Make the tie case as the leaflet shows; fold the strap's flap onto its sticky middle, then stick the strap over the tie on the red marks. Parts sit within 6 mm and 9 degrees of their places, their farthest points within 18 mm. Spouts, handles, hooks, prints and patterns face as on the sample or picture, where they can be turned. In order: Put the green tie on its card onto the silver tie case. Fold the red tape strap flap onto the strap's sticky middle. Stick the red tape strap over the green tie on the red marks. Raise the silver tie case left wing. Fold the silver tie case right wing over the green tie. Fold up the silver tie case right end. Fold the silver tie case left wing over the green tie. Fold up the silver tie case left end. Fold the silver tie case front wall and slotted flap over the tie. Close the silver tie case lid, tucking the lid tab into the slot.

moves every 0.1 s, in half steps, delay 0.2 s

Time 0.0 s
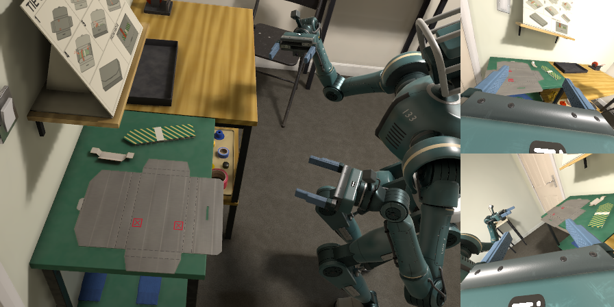C545 R564686545459508409412524542110e630743593 L563688422409507540540498592110e652745380

hold
R500494500 L500494500
R500480500e500480500 L500480500e498480500
R500464500e500464500 L500464500e500464500
R500454500e500454500 L500454500e500454498
R500454500e498454502 L500454500e498454496
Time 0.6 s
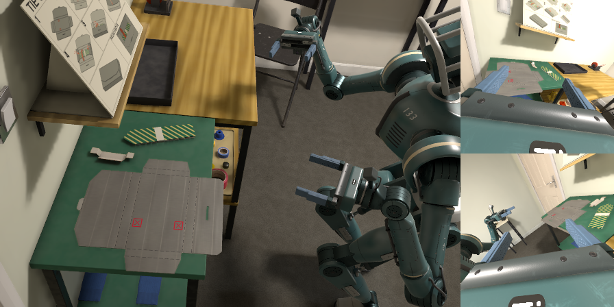C545 R564682545459508409412524542110e629739593 L563683422409507540540498592110e651741379

R500456500e500458500 L500456500e498458500
R500470500e506468498 L500470500e506470506
hold
R500500500
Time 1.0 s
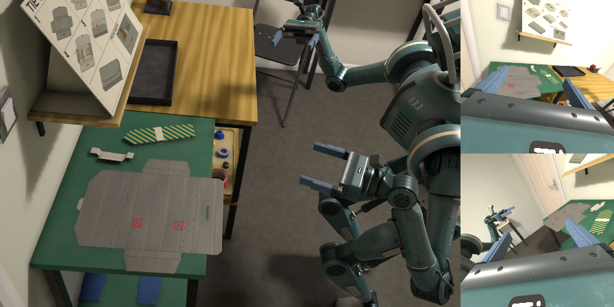C545 R564673545459508409412524542110e629730593 L563674422409507540540498592110e651732380

hold
hold
hold
B501500500
B507503500
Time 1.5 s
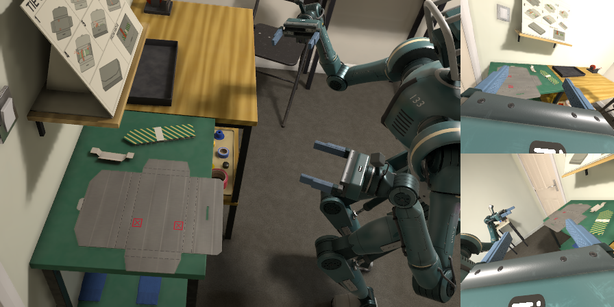C545 R564673545459508409412524542110e630730593 L563675422409507540540498592110e652732380

B517507501
B528512501
B537516501
B545519501
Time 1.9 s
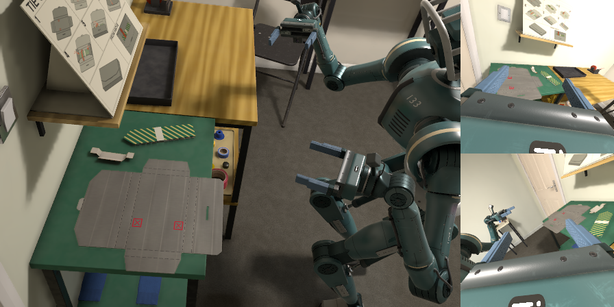C545 R557673543459508409412524542110e623730591 L557674420408507540540498592110e645732378

B553522502
B558524502
B562525502
B562526502
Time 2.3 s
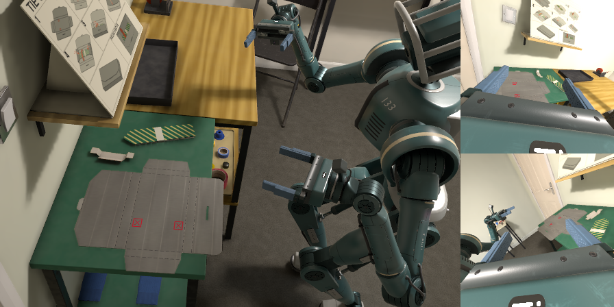C545 R535673536460508409412524541110e600730584 L534674413408507539539498592110e623732371

B561526502
B559525502
B554522502
B548520502
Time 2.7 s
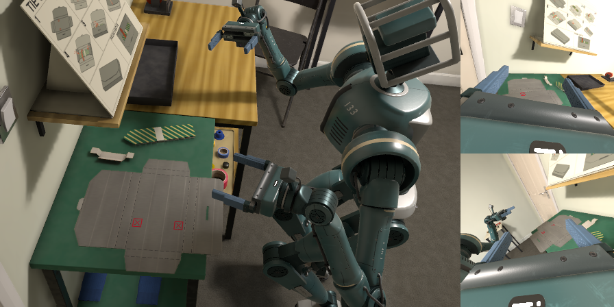C545 R507673527460508409412524541110e572730576 L507675404408507539539498592110e596732363

B541517502
B531513501
B521509501
B511504500
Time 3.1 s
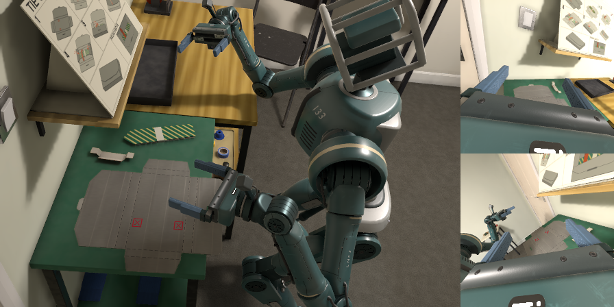C545 R489673521461508408412524540110e556730571 L490675398408507538538498592110e581732358

hold
hold
hold
hold
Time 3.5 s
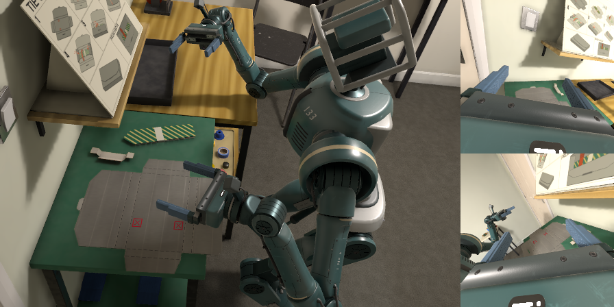C545 R485673520461508408412524540110e550730569 L486674397408507538538498592110e575732356

hold
hold
R488528518510510496500 L468516530500496494500
R476556536520522490497 L434530558500492490500
R470570546526528488500 L420536573498488488500
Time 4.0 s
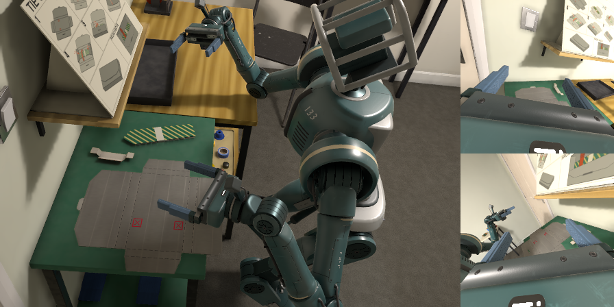C545 R485674520460508409412524541110e551730570 L486675398408507538538498593110e574731356

R474566548526528488500 L422536571498488488500
R478564552526526488500 L426538570498488486500
R480564556526526488497e532498524 L434540572500488486497
R484564560526526488500 L450540576500488486500
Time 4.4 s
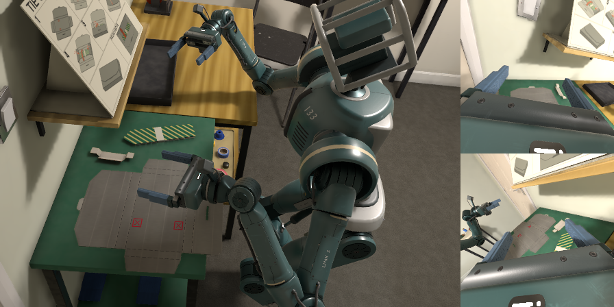C545 R479688530445528422424522561107e559729577 L469682413406516530530496595110e555725357

R488560560524526490500 L467540578500490486500
R492546552520522492500 L484532568498492490500
R496534542516516492500 L498524556498494492500e460498534
R498528536514514494500 L504522550500494492500e460440476
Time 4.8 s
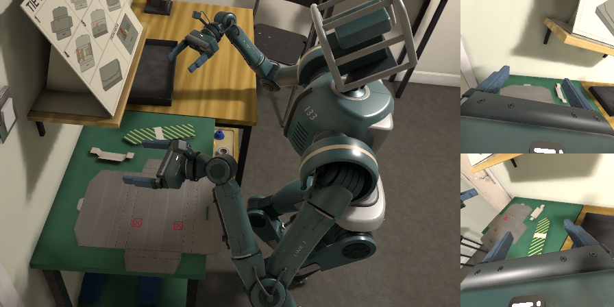C545 R476701543435546440439515578104e565728582 L459691429406526523522494597107e539729371

R498528536514514494497 L506524548500494492500e454386442
R498526536512514494500 L510526542500494492500e454370448
R500526536512512494500 L514528542500494492500e454388478
R500526536512512494500 L516528544500494492500e456418506
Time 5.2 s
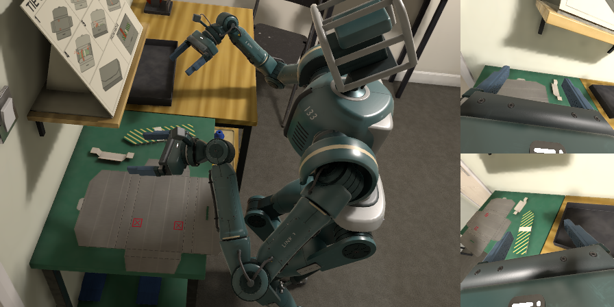C545 R476707551431555452448509585101e569727585 L460696439406531517516494598107e529711365

R502524536512514494500 L520530550500494490497e452444532
R502524534512514494500 L526538566500492486500e442468564
R502522532512512496500 L531548584498488484500e435486594
R500514520 L531554596498486482500e435482614
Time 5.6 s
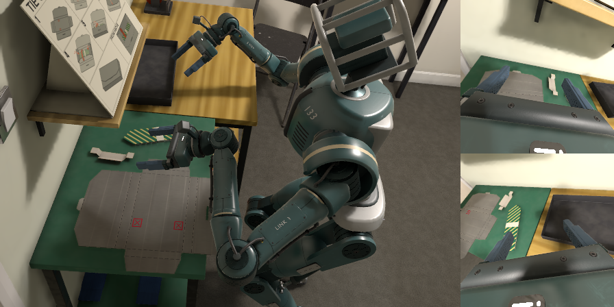C545 R476712559430561464457503590101e572726587 L464702449408536512510493599104e519698371

R500504508502502498500 L527554596498486480500e443466620
R500500502 L523554596498484480500e453458624
L521554596500484480500e467458626
L519554596500484480497e481462626
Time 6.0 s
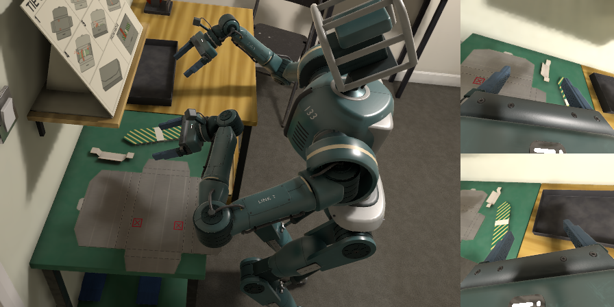C545 R476715562430564470460500592101e573726588 L470713469413548502499494600104e506692397

L515552598498484480500e493464628
L511550598498486480500e505462626
L507548598500486482500e515466618
L505544594500486482500e525494610
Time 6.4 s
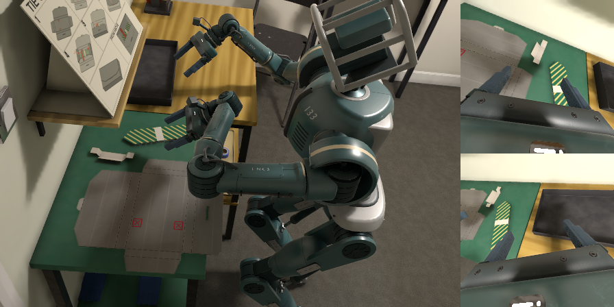C545 R476715562430564470460500592101e573726588 L473724489421560490486497599101e504684424

L505536584500488484500e531516596
L504528566500492488500e528520572
L502520542500496492500
L500512522
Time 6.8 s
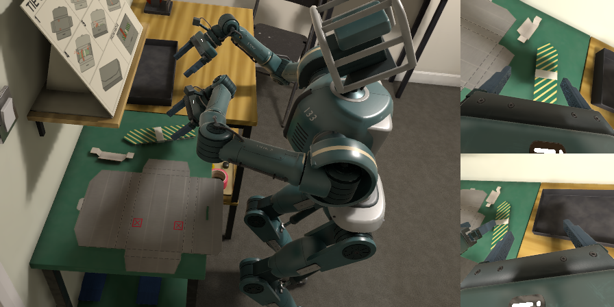C545 R476715562430564470460500592101e573726588 L474733508430569482475500597101e510684445

hold
hold
hold
hold
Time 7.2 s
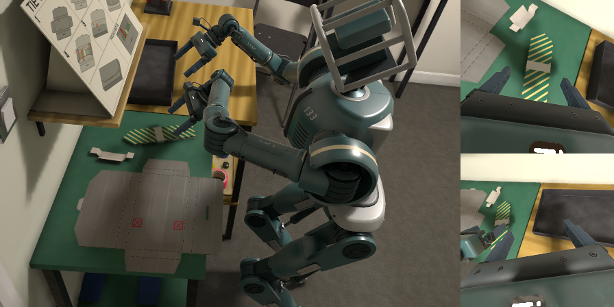C545 R476715562430564470460500592101e573726588 L475735512432571481474500597101e512686448

L478526498500496500492
L458548496500494500485
L458552494500496500500
L472542496500498500488
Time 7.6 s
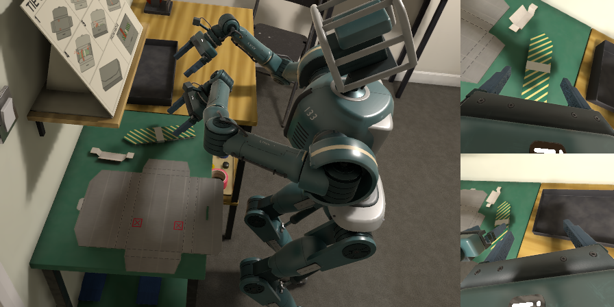C545 R476715562430564470460500592101e573726588 L473736512432571481473500596098e512687448

L484528496
L490518498
L494510498
hold
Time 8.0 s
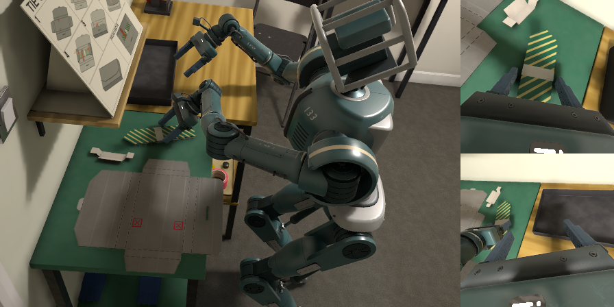C545 R476715562430564470460500592101e573726588 L466746511433571479471500596077e513692450

hold
L500500500500500500481
hold
hold
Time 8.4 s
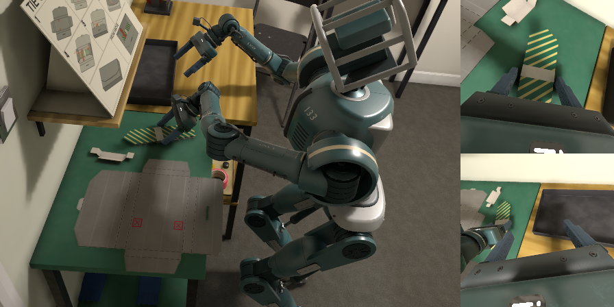C545 R476715562430564470460500592101e573726588 L466747511432571479471500596077e513692450

hold
hold
hold
L500472498
L500448494500504500500
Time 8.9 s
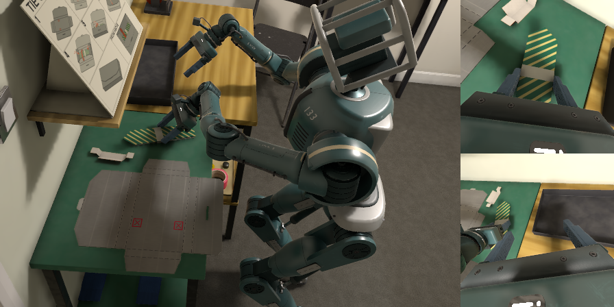C545 R476715562430564470460500592101e573726588 L465747511432571479471500596065e513692450

L500452476500514500500
L500474458500524500500
L500488444500532500500
L502496438500536500500
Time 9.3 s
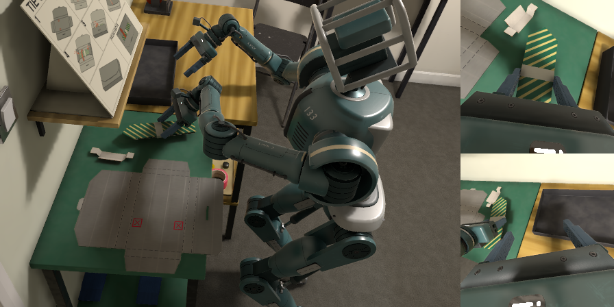C545 R476715562430564469460500592101e573726588 L466739508431571484477500597065e508687440

L504500436500538500500
L504500434500538500500
L504498434500538500500
L504500434498538498500
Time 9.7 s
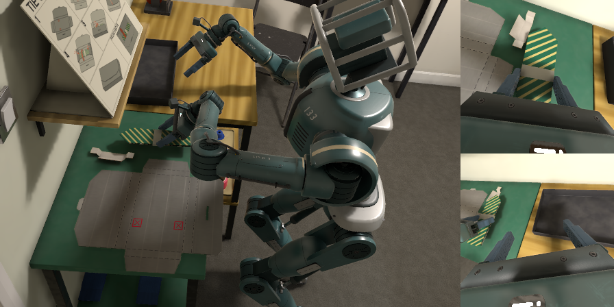C545 R476715562430564469460500592101e573726588 L466738495429570503504500600065e504683416

L504500434498538498500
L506500436500538500500
L506500436500538500500e533480394
R498502492500502500493 L506500434500538500500
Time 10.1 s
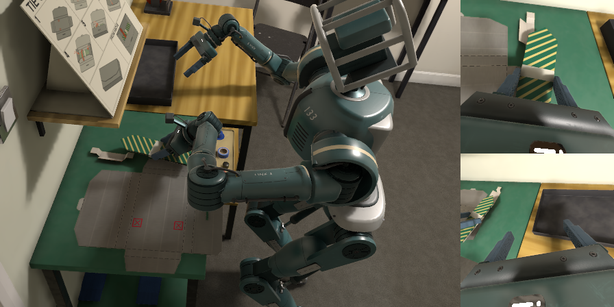C545 R476715562430564469460500592101e573726588 L467738482432571520529500596065e505681398

R486512458500508500500 L506498434500538500500
R471522420500514500489e462524466 L508500432500538500500
R465524400500516500500e448530452 L508500432500538500500
R465524400500518500494e446528446 L508502434498538498500
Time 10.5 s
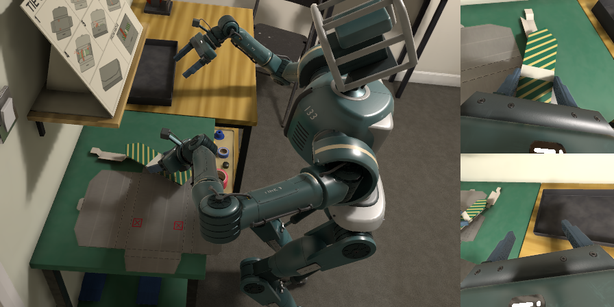C545 R475716559429564471463500593094e572727586 L468738468441571538554500584065e513678376

R467524406500518500500e448526442 L508500438498538498500
R469524410500516500494e450524440 L506498440500536500500
R473522420500514500500e456520440 L504498444500530502500e538474468
R476520428500514500500 L504498450500526502500e536504466
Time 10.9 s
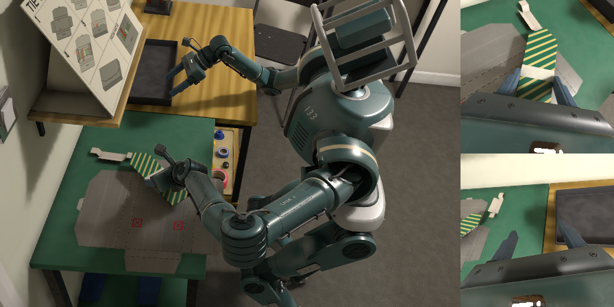C545 R467722535426564482476500597078e558734572 L470738453456571555578500563065e526669360

R478518432500512500494 L504500452498526500500e536532464
R473518418498512500500e458500452 L506502448498530500500
R496506504500500498500 L498504516502492500500 B500500500
L496500540502480500500
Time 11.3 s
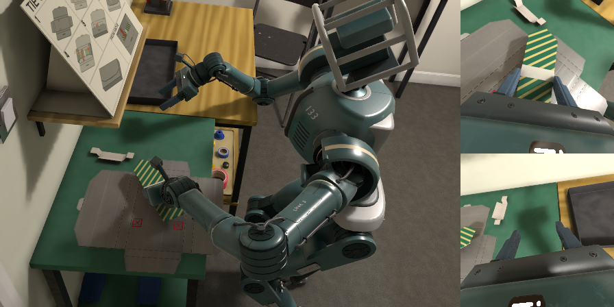C545 R464724525424564488484499599070e554735565 L471737443465571562587500549065e532671354

R498500502500500500500
hold
L498502502
R498502502
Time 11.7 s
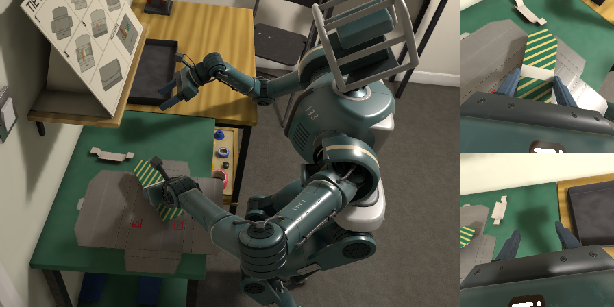C545 R464725525425565489484499599070e554735565 L471737444463571561586500552065e531669356

Re500490514
Re498484522
hold
hold
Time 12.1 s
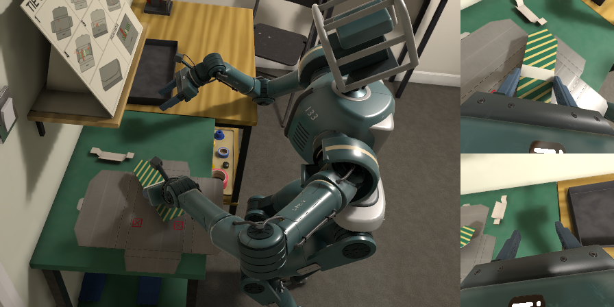C545 R463725525425565488484499599070e553734568 L470738445464571561586500552065e531669356

hold
hold
hold
R500500500e500492510
Re498470534
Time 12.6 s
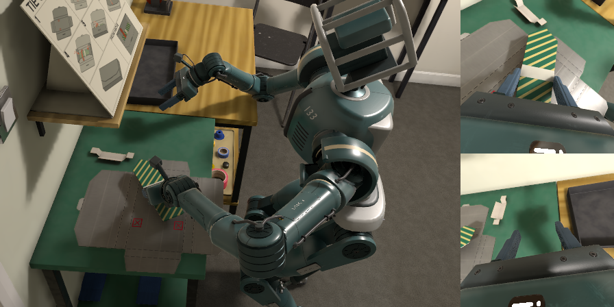C545 R463725526425565488484499599070e553734568 L470737445464571561586500551065e531669356

R500498500e496450554
Re496440558
R500500498e496438552
Re496438544
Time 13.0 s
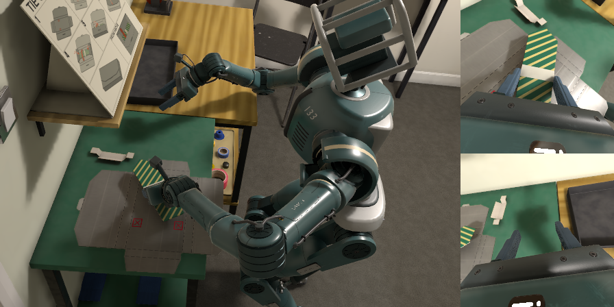C545 R463725526425565488484499599070e553728575 L470737445464571561586500551065e531669356

Re496438540
Re496436536
Re496438530
Re496440524
